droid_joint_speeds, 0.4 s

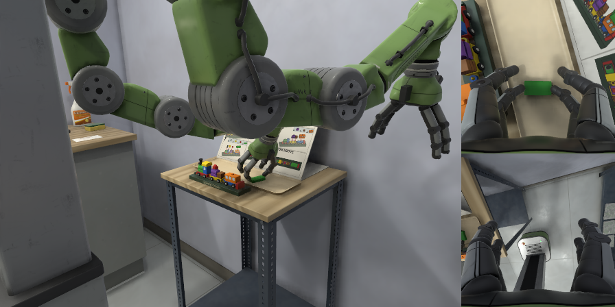R joints 13 12 60 48 126 150 -150, 592 -289 205, 14 9 -99, -19 -97 -12, 126, tips 18 -74 147, 18 74 147, -18 74 147, -18 -74 147. L joints -20 6 47 40 112 114 -36, 573 156 33, 15 48 -86, 96 -29 1, 62, tips 18 39 147, 18 -39 147, -18 -31 147, -18 31 146. Torso joints 777. Base. Camera -179 -492 389, 67 68 -28, 70 -71 -4

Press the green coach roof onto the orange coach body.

[0.00, 0.01, -0.01, 0.00, 0.00, 0.00, 0.00, 0.00, 0.000, 0.000, 0.000, 0.000, 0.000, 0.000, 0.000, 0.000, 0.000, 0.000, 0.000, 0.000, 0.01, 0.00, -0.01, 0.00, 0.00, -0.01, 0.00, 0.51, 0.000, 0.000, 0.000, 0.000, 0.000, 0.000, 0.000, 0.000, 0.000, 0.000, -0.003, -0.001, 0.000, 0.000, 0.000, 0.000]
